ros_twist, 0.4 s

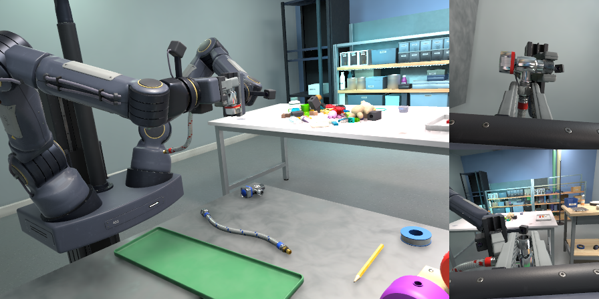R 539 54 333, 0 100 5, 100 0 0, 20. L 500 64 299, 34 -94 5, 0 5 100, 18. Camera 1044 -550 380, -65 72 -24, 76 64 -11

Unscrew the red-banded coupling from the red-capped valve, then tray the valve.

right_twist: {linear: {x: 0.001, y: -0.032, z: -0.017}, angular: {x: 1.22, y: 0.01, z: -0.02}}
right_gripper: {position: 0.000}
left_twist: {linear: {x: -0.006, y: -0.003, z: -0.002}, angular: {x: -1.22, y: 0.01, z: -0.01}}
left_gripper: {position: 0.000}
